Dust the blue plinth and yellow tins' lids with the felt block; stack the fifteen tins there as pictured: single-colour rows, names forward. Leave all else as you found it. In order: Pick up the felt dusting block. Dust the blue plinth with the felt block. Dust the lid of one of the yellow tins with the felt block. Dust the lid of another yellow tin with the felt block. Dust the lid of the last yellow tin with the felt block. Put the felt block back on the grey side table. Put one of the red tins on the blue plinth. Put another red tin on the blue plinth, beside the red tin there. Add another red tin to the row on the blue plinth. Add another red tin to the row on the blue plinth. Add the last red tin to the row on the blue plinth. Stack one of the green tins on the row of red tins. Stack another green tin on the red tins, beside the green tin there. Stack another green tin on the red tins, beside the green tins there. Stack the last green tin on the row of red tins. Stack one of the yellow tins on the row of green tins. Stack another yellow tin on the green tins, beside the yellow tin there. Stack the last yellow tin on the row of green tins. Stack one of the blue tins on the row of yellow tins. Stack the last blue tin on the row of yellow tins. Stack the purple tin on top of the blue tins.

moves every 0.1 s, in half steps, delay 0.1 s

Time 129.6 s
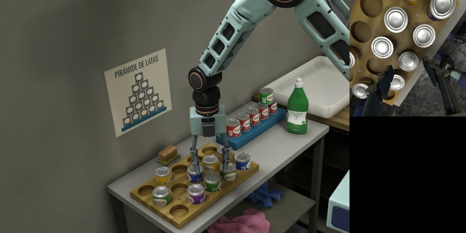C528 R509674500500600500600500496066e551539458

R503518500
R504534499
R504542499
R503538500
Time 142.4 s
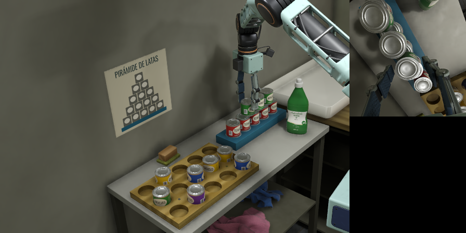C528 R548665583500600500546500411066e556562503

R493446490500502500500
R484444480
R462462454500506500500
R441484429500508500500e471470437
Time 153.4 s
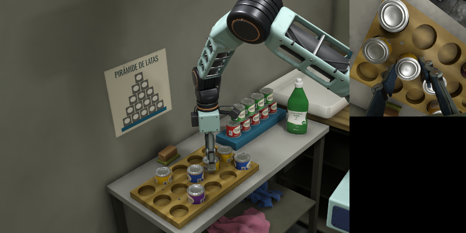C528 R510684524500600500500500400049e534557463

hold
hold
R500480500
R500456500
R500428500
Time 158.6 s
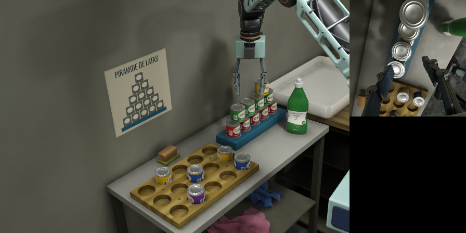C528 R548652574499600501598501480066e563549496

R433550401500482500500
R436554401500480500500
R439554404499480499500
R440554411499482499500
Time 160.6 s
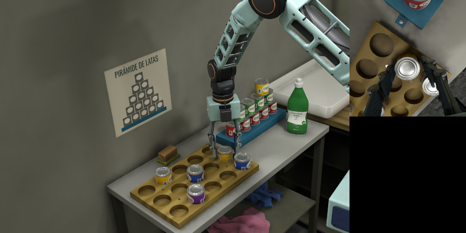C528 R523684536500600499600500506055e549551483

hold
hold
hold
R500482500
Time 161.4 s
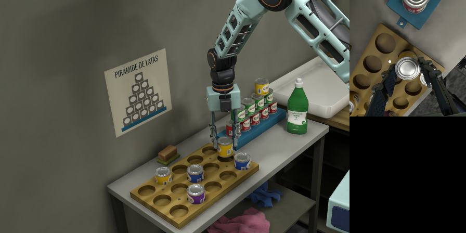C528 R523673536500600500600500505049e552546479

R523392539500522500500e527470480
R535408560499534499500
R544430579499542499500
R555454596500548500500
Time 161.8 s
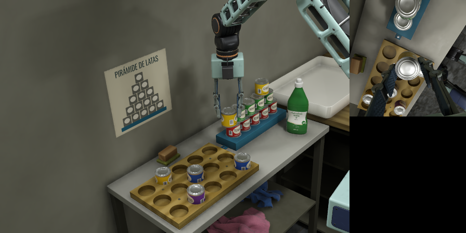C528 R529651546500600500599500485049e558539475

R562474604500550500500
R565490609500552500500
R562498609503550500500
R558504599503546500500
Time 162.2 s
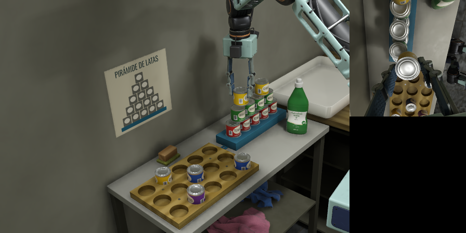C528 R542646569500600499586499449049e559545487

R551506586503540500500
R539506565500530500500
R524504540500518500500
R511502517503508500500
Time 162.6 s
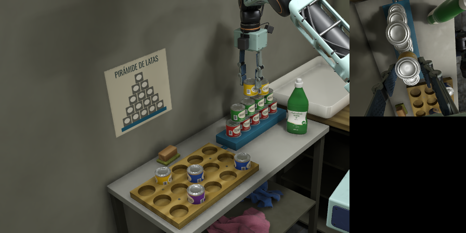C528 R552647586500600499570499428049e561555501

R503500506
hold
hold
R500512503
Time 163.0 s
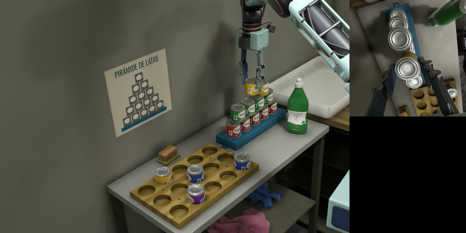C528 R553647587500600500568500427049e562556503

R503526506
R504530504
R501522501
R500514500
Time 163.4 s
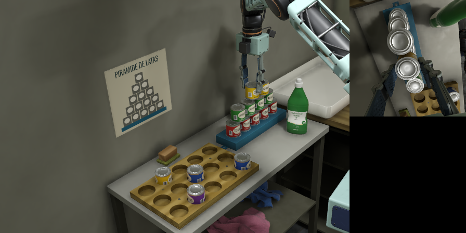C528 R553652588500600500568500427049e561558504

R500510500
hold
hold
R500502500500500500517
hold
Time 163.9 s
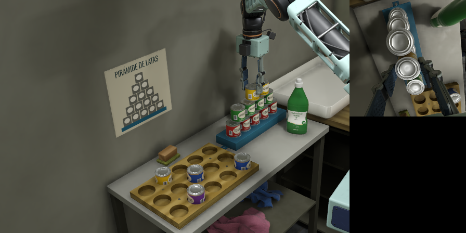C528 R553654588500600500568500427049e561559505

R500500500
hold
hold
hold
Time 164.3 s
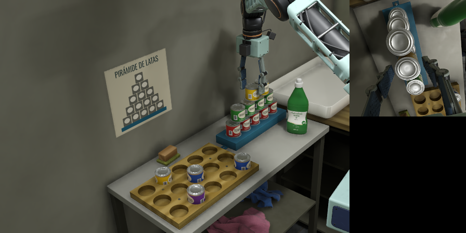C528 R553654588500600500568500427066e561559504

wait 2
R499484499
R496468496
R482466484500494500500
R463480466500490500500
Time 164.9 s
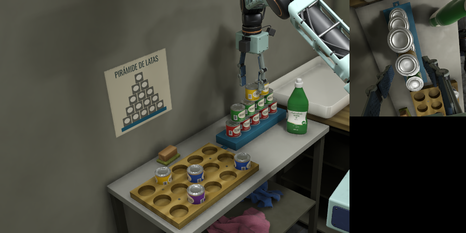C528 R552649587500600500569500427066e561557503

R439500445499484499500
R426514430499478499500e465482448
R414526421500476500500
R413530420500476500500
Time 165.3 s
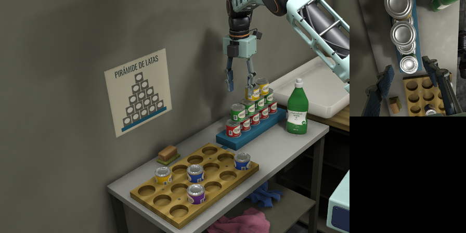C528 R539650575500600500578500437066e557553495

R415532418500476500500
R413530420500476500500
R413530417500476500500
R415532418497476500500
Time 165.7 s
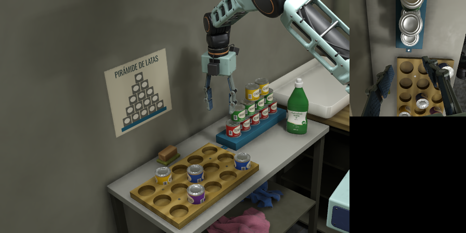C528 R520657557500600501588500453066e550550484

R413532420499476501500
R412532418500476500500
R416530420500476500500
R414530421499476501500
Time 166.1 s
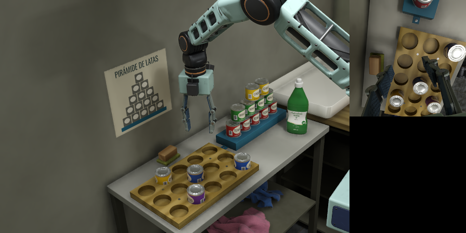C528 R501664539501600500595499470066e544552476

R414530421499476501500
R415532418500476500500e463528464
R420528424500478500500e466528464
R431524436499482501500e472526474
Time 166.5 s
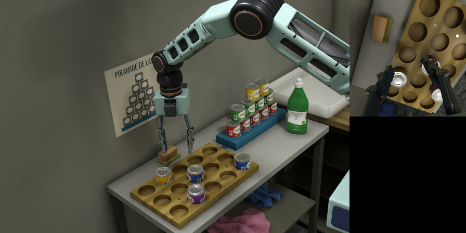C528 R483670522501600500599499487066e536557468

R450518453499486501500
R468512469499490501500
R483506485
hold
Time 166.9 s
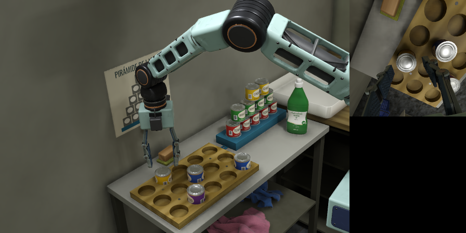C528 R473674513501600500600499497066e531561464

R500500500501500501500
hold
hold
R500518500
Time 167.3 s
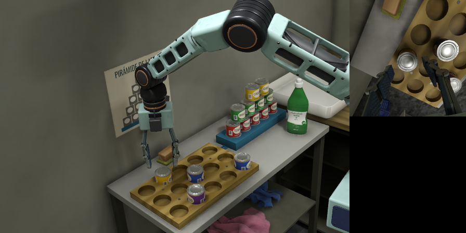C528 R473674513500600500600500497066e531561464

R500536500
R500544500
R501538501
R500526500
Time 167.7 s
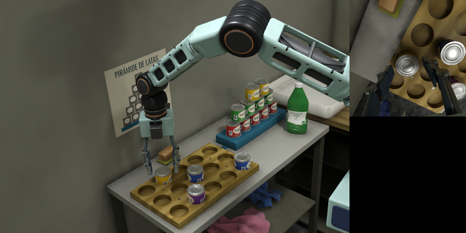C528 R473681513500600500600500497066e530564464

R500516500500500500475
R500506500
R500504500
hold
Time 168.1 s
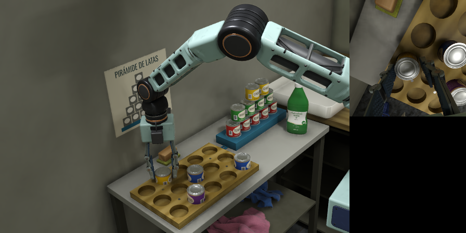C528 R473684513500600500600500497050e529566465

R501502499
hold
hold
R501482499
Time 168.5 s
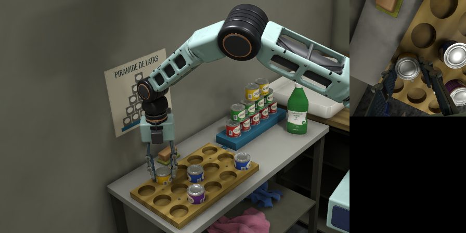C528 R473684513500600500600500497049e529566465

R501458499
R501430499
R507418504499502499500
R526420528500508500500
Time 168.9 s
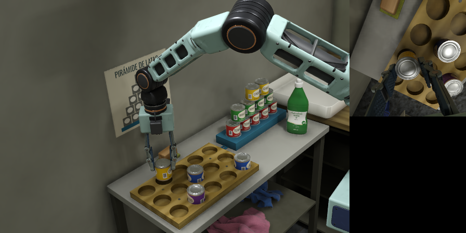C528 R473674512500600500600500497049e531562464

R551434551500516500500
R574448570500524500500
R587458583500528500500
R591464587499530499500
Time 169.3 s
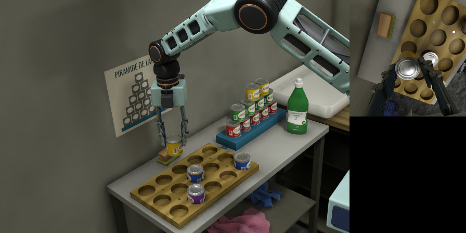C528 R486660524500600500599500483049e538553466

R594466587499530499500
R591470585500530500500e526488530
R592470586501530499500
R594472587501530499500
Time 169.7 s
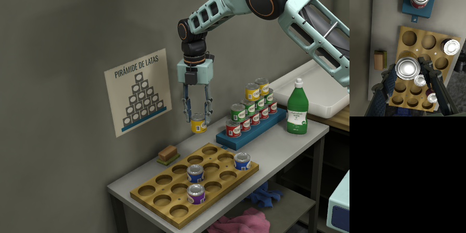C528 R506653543499600499592500461049e546548474

R592474589501530499500
R594478587500530500500
R592484586500530500500
R588490582500528500500
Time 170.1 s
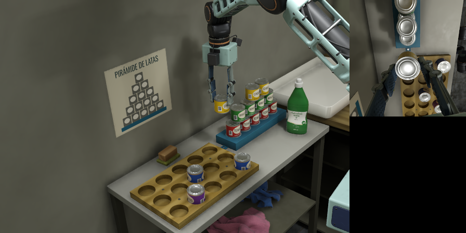C528 R526648562500600499581500441049e552548483

R583494576501526499500
R561498555501518499500
R537502534501512499500
R517502515
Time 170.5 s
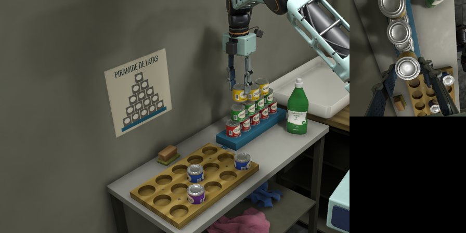C528 R541647576500600499570499428049e557552494

R505500506
hold
hold
R500514503501494501500
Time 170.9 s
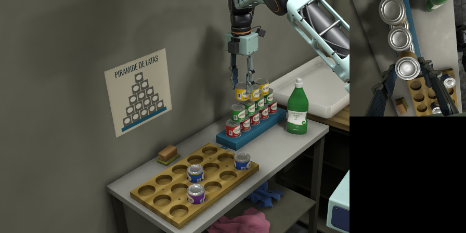C528 R543647578500600500569500427049e557553495

R501526504501488501500
R503528503500488500500
R501522501
R500516500
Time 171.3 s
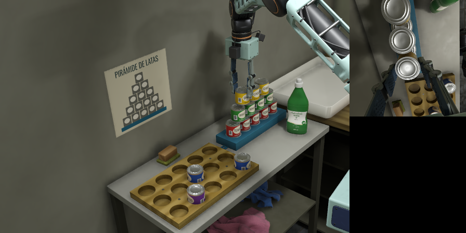C528 R543652578500600500574500432049e557554497

R500510500
hold
hold
R500502500500500500517
hold
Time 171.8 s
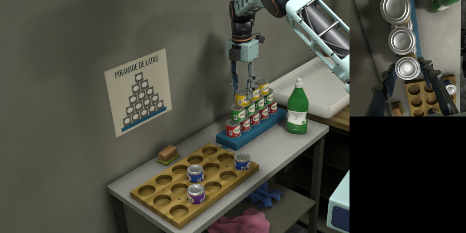C528 R543653578500600500574500432049e557555497

R500500500
hold
hold
hold
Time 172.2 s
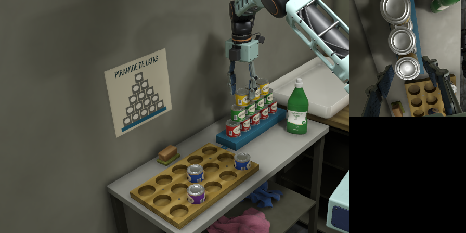C528 R543653578500600500574500432066e557555497

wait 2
R500482500
R500462497
R499444493500498500500
R498444483500496500500e505476476
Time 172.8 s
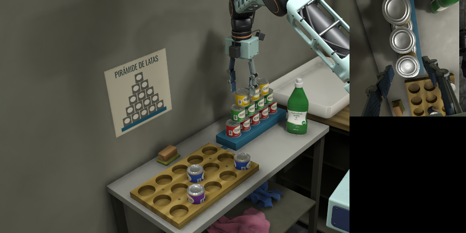C528 R543650578500600500574500432066e558553496

R494472462500492500500e500472465
R489506439500488500500e498468455
R485536418500482500500e497466448
R483556403500478500500
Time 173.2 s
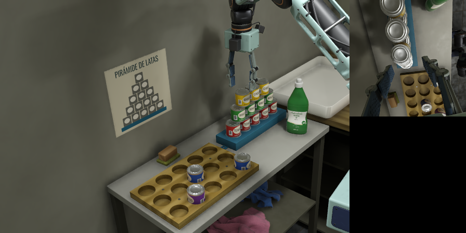C528 R542644570500600501577501437066e558547489

R483564398499478499500
R483566398499478499500
R483568398500478500500
R484566399500478500500
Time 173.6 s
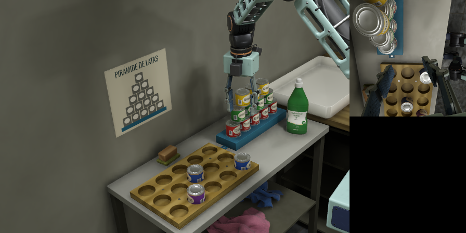C528 R538657549500600500587500451066e558540477

R484560408499478499500
R485554418497482500500
R489540439499486501500
R495526460500492500500
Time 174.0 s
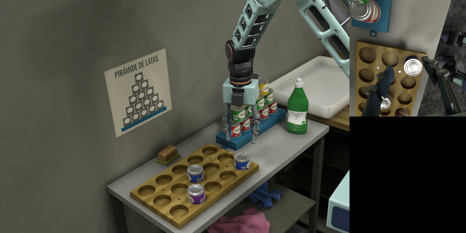C528 R535670528500600500594500465066e557538471

R498512483
R499504496
hold
hold
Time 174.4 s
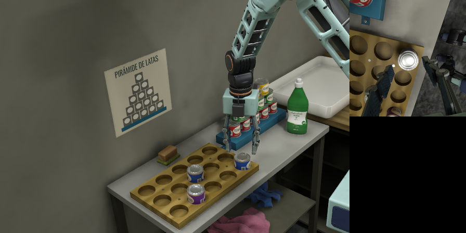C528 R534674523500600501595500469066e556538469

R503518500
R506536500497498500500
R504542502
R503538503500500500500
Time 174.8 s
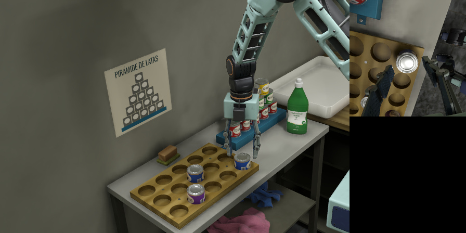C528 R535679523500600499595500469066e555540472

R501528499
R500516500500500500475
R500506500
R500504500
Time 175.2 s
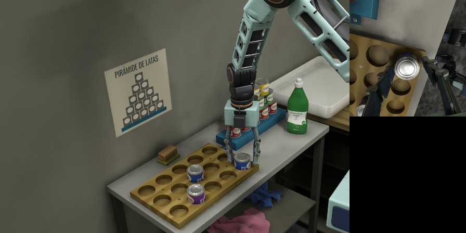C528 R535684523500600499595500469060e552543475

hold
hold
R500482500
R500458500
